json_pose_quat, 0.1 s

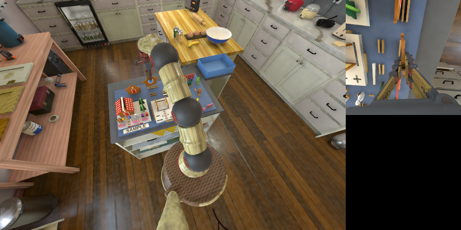R 762 -175 131, 1 0 -100, 98 -20 1, 6. Base. Camera 35 148 836, 39 -31 -87, -62 -79 0
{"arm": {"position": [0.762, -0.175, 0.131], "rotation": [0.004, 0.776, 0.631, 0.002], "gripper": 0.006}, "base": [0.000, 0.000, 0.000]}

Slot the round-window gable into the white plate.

{"arm": {"position": [0.717, -0.167, 0.145], "rotation": [0.005, 0.787, 0.617, -0.002], "gripper": 0.000}}
